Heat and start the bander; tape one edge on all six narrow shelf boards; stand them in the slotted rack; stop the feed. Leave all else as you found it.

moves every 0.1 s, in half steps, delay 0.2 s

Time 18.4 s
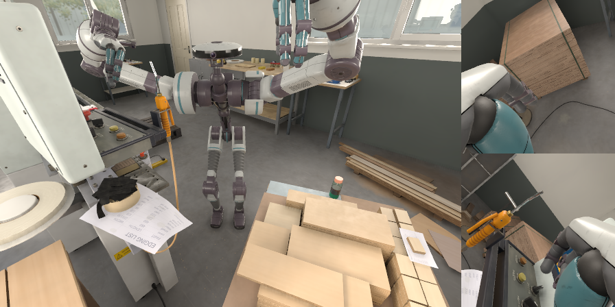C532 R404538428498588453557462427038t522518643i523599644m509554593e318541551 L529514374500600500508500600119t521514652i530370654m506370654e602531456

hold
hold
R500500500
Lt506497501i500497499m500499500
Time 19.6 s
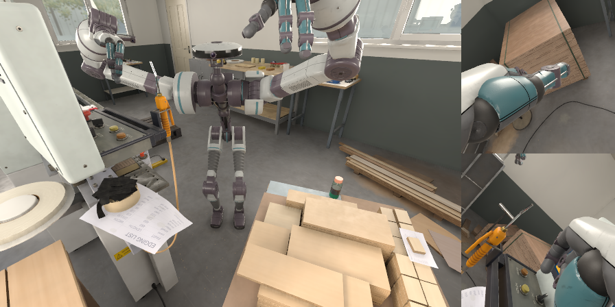C532 R406536429506589454553458426038t522518643i523599644m509554593e318542551 L529514374500600500508500600040t586381596i537327625m506315631e602531456

Lt492526515i487568534m499585525
Lt479542513i492596525m501620485
Lt464551500i498581506m503595449
Lt467543492i501546496m502543449
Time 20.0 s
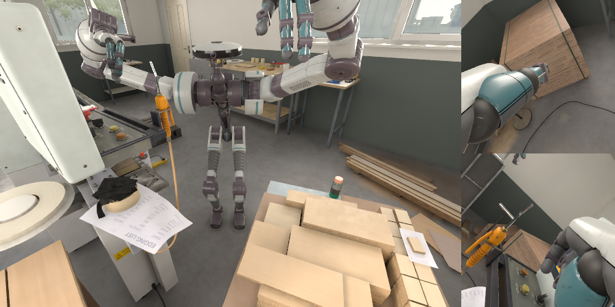C532 R406536429506589454553458426038t522518643i523599644m509554593e318542551 L529514374500600500508500600000t570393608i526375655m505376654e602531456

Lt477527491
Lt488512496i499500499m501503491
Lt488507495m501500494
Rt506502501i500504501m500500501 Lt488509496i498491502
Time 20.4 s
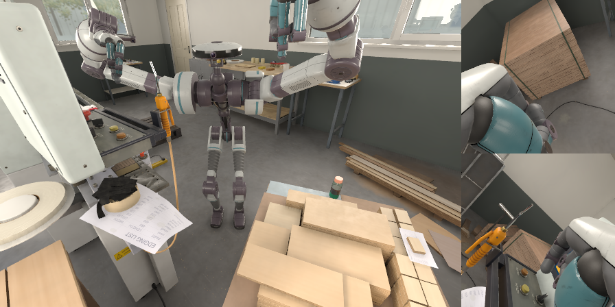C532 R406536429506589454553458426038t522518643i523599644m509554593e318542551 L529514374500600500508500600000t544436606i527448651m508446599e602531456

Rt535518502i501521502m499500518 Lt489508496i497486503
Rt560543491i504548496m497536555 Lt490511498i497484504
Rt560566472i510562482m497601552 Lt490509496i497487503
Rt530577456i510551475m499623513 Lt496505498i498492503
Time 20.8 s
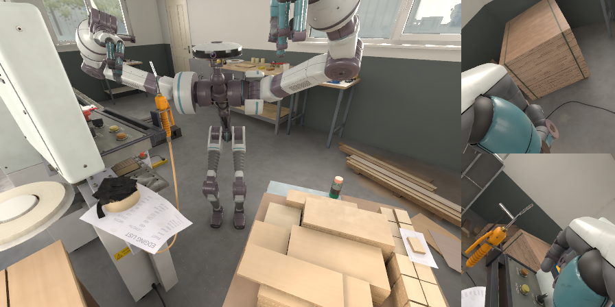C532 R406536429506589454553458426036t546528646i523614647m508553607e318542551 L529514374500600500508500600000t537441605i527443650m509445593e602531456

Rt490570456i510527481m501589480 Lt497502497i499498502
Rt481542473i506511489 Li500503500
Rt486514492i502500501m500507494 Lt499499499i500505499
Rt495492508i493473523m499476514 Lt499499499
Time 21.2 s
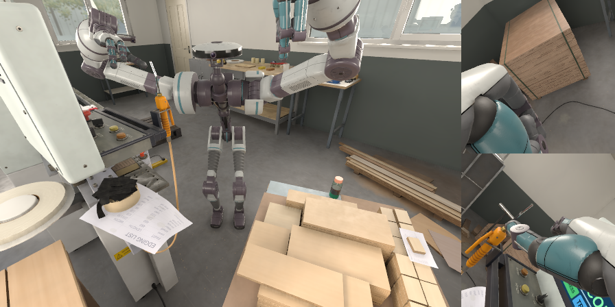C532 R406536429505589454553458426038t587619595i535674623m506680636e318542551 L529514374500600500508500600000t531447602i525435653m509445593e602531456

Rt492474516i489432537m499418519 Li499496502
Rt479458515i491401527m501384479 Li500501501
Rt463449502i496421509m503408448 Lt500499499i500499502
Rt465457493i500456497m502459450 Li500502500
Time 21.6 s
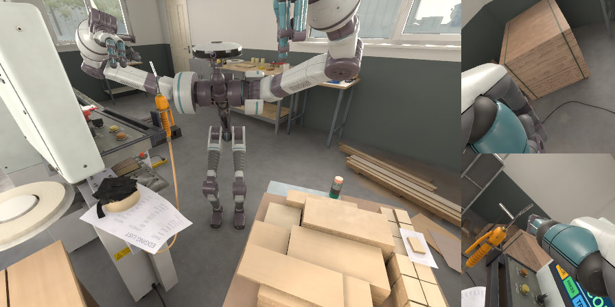C532 R406536429505589454553458426000t567600608i525609658m507595648e318542551 L529514374500600500508500600000t530446600i525436654m509445593e602531456

Rt476474494m501492478 Li500503499
Rt489489496m501497491
Rt495497496m500500494
R502494501t497497497i501495499 L500494500i500502500e498506493
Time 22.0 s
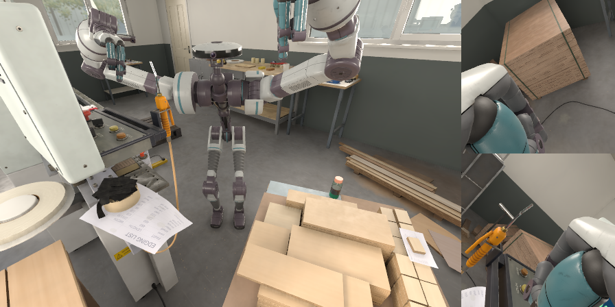C532 R406536429506589454553458426000t533558604i525567655m508555599e318542551 L529514374500600500508500600000t530445600i526439654m509445593e602531456

R501482502i501494499e507468514 L499480502i500501500e490504483
R499468502e509448521 L499466504i500502499e485498479
R499466502e509446521 L501466502i500501500e486492482
R500478500e507460512 L500478500e490496485
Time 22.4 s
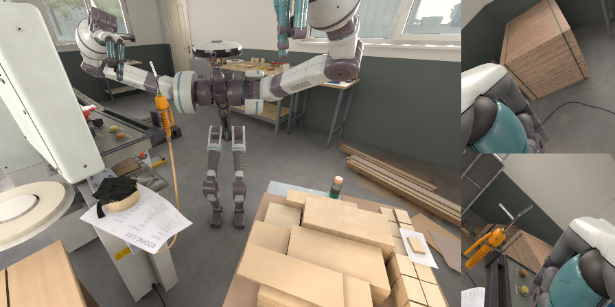C532 R406533429505589454553458426000t530555600i526561654m508555593e319537553 L529511374499600500508500600000t530445600i526440654m509445593e600531453

R499494496e504480507 L499496496e492504490
Re501496502 Li500501500
hold
Li500501500
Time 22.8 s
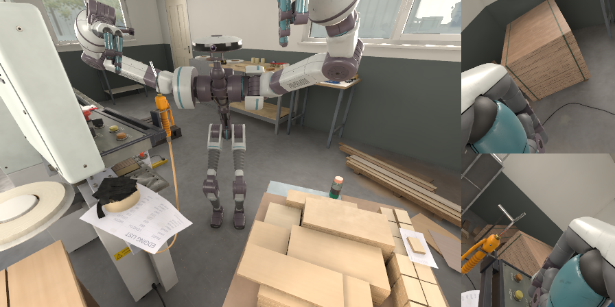C532 R406530429505589454553458426000t530554600i526560654m508555593e320531555 L529508374499600500508500600000t530445600i526440654m509445593e598531451

hold
L499500502
L498502499499500502500
L494504498499500504500
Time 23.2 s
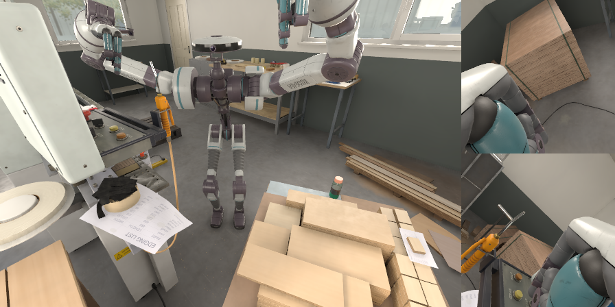C532 R406530429506589454553458426000t530554600i526560654m508555593e320531555 L529507374500600500508500600000t530445600i526441653m509445593e598531451

L490504497500500508500
L486504498499502512500e508504502
L482506499498502514500e513506506
L477506500499502518500e516508509
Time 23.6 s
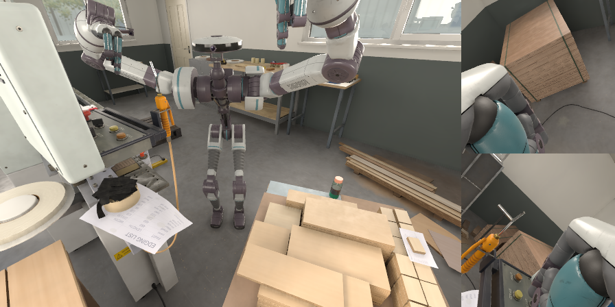C532 R406530429506589454553458426000t530554600i526560654m508555593e320531555 L527508374495600500508501600000t530445600i526441653m509445593e599532451

L471508500500502523500e517514507
L467508501501500527500e519516507
R500500500 L464506503502500532500e521518508
L461504506503502536500e526518511
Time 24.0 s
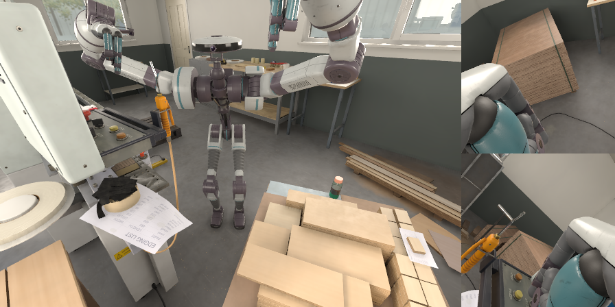C532 R406530429506589454553458426000t530554600i526560654m508555593e320531555 L521509374482598499509502600000t530445600i526441653m509445593e602534453

L458502511504502540500e528520512
L457500515507500543500e528522512
L454498519510500546500e528526512
L453492521515500552500e533526517
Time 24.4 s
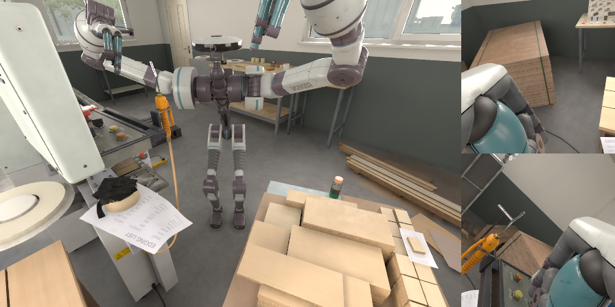C532 R406530429506589454553458426000t530554600i526560654m508555593e320531555 L512510376458591502509502600000t530445600i526441653m509445593e607538455

L455486527518500557500e536526520
L461480531521500560500e536530520
L464476534527498561500e537532522
L470472533532498565500e539534525
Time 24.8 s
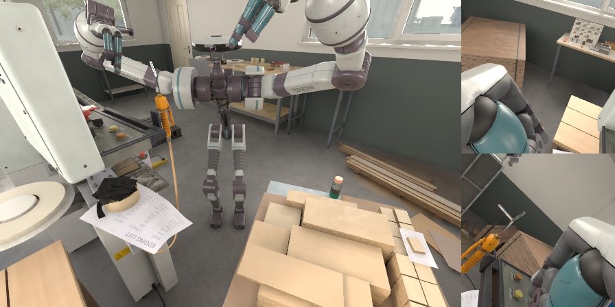C532 R406530429506589454553458426000t530554600i526560654m508555593e320531555 L501507381429569511509494599000t530445600i526441653m509445593e614543458

L476462535536498568500e538530527
L487458532542498569500e536532526
L499454529547498571500e536530528
L512454524553500572500e537534531
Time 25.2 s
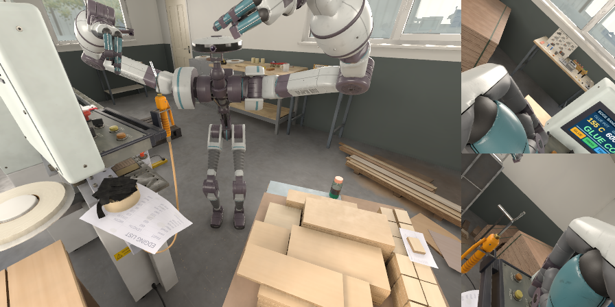C532 R406530429506589454553458426000t530554600i526560654m508555593e320531555 L494498389406528521514476596000t530445600i526441653m509445593e621548463

L522448518557500575500e537532533
L527442509562502577500e528526526
L529436501568504578500e523520523
L531438492574508580500e516514517
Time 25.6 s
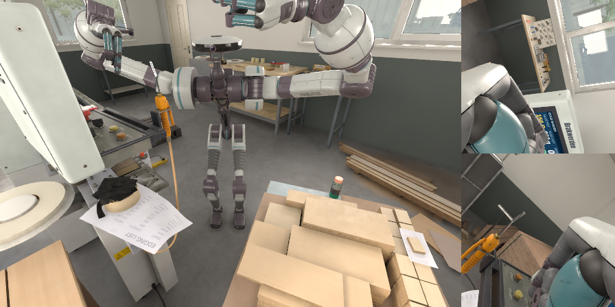C532 R406530429506589454553458426000t530554600i526560654m508555593e320531555 L497485393406470519532453582000t530445600i526441653m509445593e628554470

L541448480578510581500e516514517
L552464466580510581500e516514517
L562484454582510580500
L568504448584508580500
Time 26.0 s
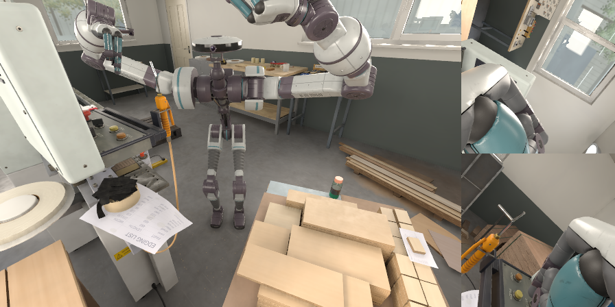C532 R406530429506589454553458426000t530554600i526560654m508555593e320531555 L505471389439421493566444550000t530445600i526441653m509445593e631556473

L567528441584508580500
L567548441584506580500
L565572441583504578500e514508518
L561592448583502578500e513502520
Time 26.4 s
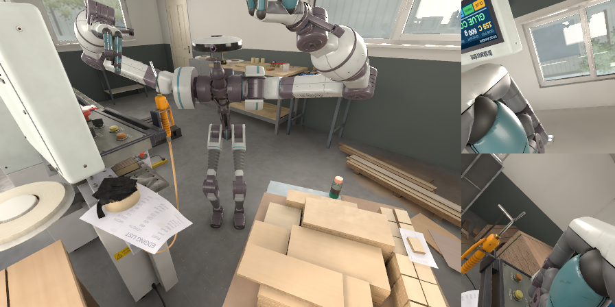C532 R406530429506589454553458426000t530554600i526560654m508555593e320531555 L521474376485418444594471518000t530445600i526441653m509445593e634559476

L557608457581500577500e512506518
L552622466579494575500e510506515
L547636479578490571500e508504515
L541644492576486570500e510508515
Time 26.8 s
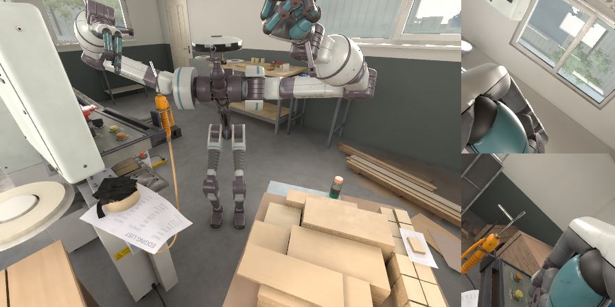C532 R406530429506589454553458426000t530554600i526560654m508555593e320532555 L535496364518465408598518513000t530445600i526441653m509445593e637560480

L541652501576482570500e510508515
L539652500576476570500e507512506
L539646500573472569500e502510501
L536640503569468566500
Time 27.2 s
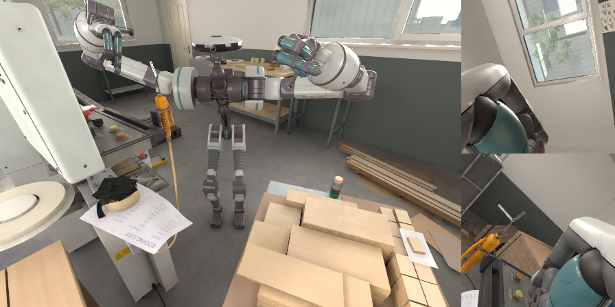C532 R406530429506588454553458426000t530554600i526560654m508555593e320531555 L545529362529530409577549541000t530445600i526441653m509445593e639562483

L534628511564466563500
L527622522561464558500
L523612531559462551500
L517600538556462546500e500510500
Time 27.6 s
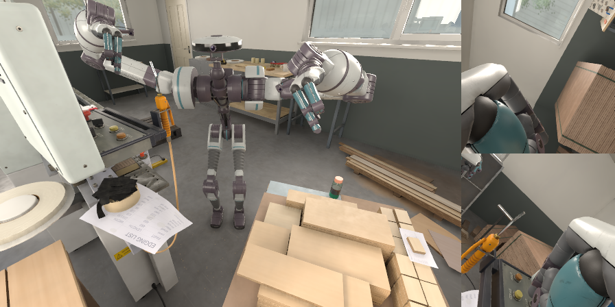C532 R406530429506589454553458426000t530554600i526560654m508555593e320531555 L552560365519579442540548579000t530445600i526441653m509445593e639567483

L514588541551462541500e501506502
L513580545549464534500
L510570546546464529500
L508560546543466524500
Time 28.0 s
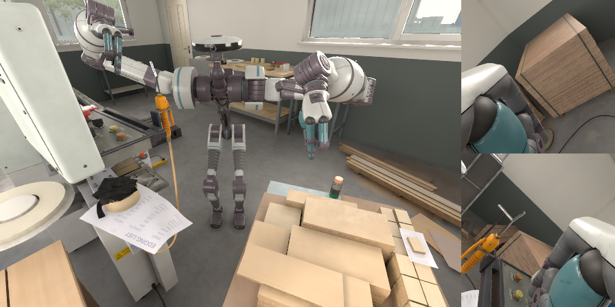C532 R406530429506589454553458426000t530554600i526560654m508555593e320531555 L555581375500598480504520598000t530445600i526441653m509445593e640569483

L507552543540468521500
L506546541535472516500
L504538538532476513500
L503530534528478512500
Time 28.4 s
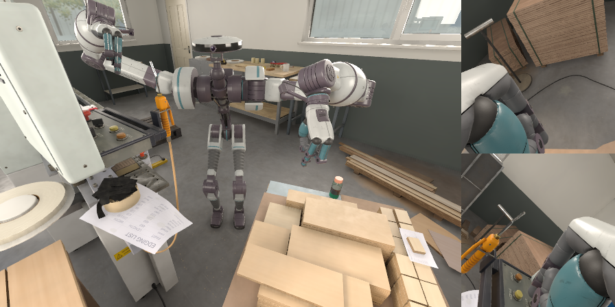C532 R406530429506589454553458426000t530554600i526560654m508555593e320531555 L556594386484598508479489597000t530445600i526441653m509445593e640571483

L505524528525480509500
L504520524521482506500
L503516519517486505500
L502512515514490504500
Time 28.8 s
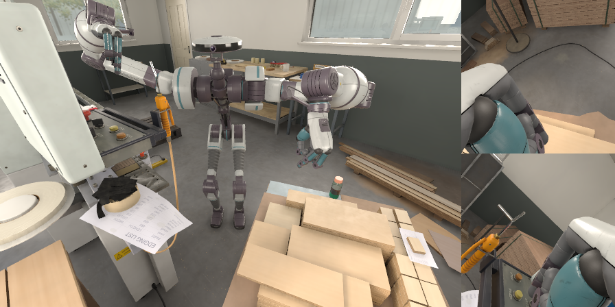C532 R406530429506589454553458426000t530554600i526560654m508555593e320531555 L556600393474594523466469589000t530445600i526441653m509445593e640572483

L502508509510494503500
L501504504506496502500
L501502502
hold
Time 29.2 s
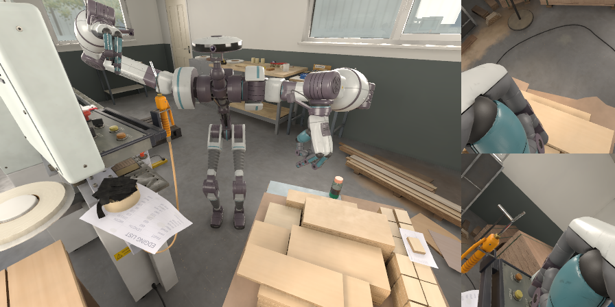C532 R406530429506589454553458426000t530554600i526560654m508555593e320531555 L556602396470591529461461583000t530445600i526441653m509445593e640572483

hold
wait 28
R508512477 L500498500
R515526450
R523540423 L501498498
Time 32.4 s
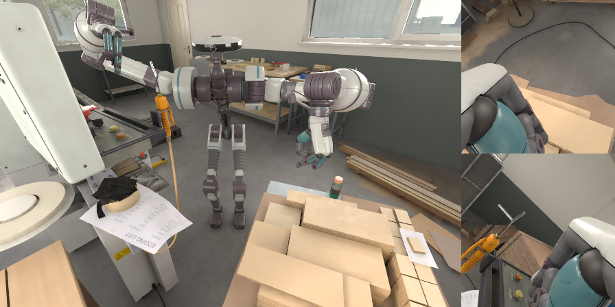C532 R406530429506588454553458426000t530554600i526560654m508555593e320530555 L557602396470591529461460583000t530445600i526441653m509445593e640572483

R526548410500502500500
R526552403
R521552404
R517554407
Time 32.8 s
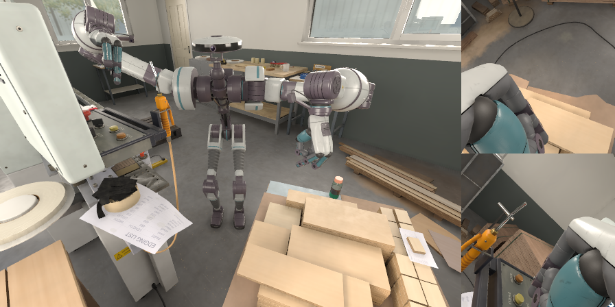C532 R411538413505589455552459425000t530554600i526560654m508555593e326518545 L557602396470591529461460583000t530445600i526441653m509445593e640572483

R512552410
R509544426
R506534448498500501500
R503534474
